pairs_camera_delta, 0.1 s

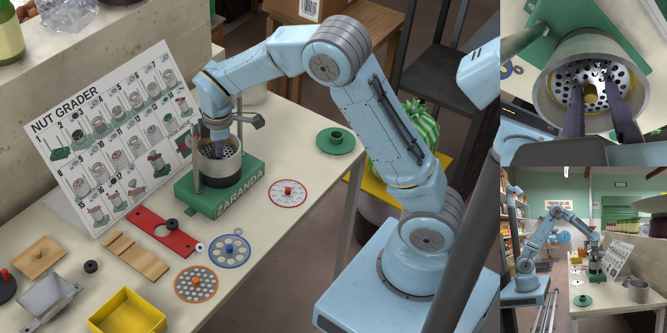R -72 -37 1415, 0 71 70, -27 -68 69, 24. Base. Camera 1091, 0 -71 -70

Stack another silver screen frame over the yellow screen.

position x=+1 y=-4 z=-6 rotation rx=+0.1 ry=+0.0 rz=+0.1 | base forward=+0 left=+0 turn_left=+0.0
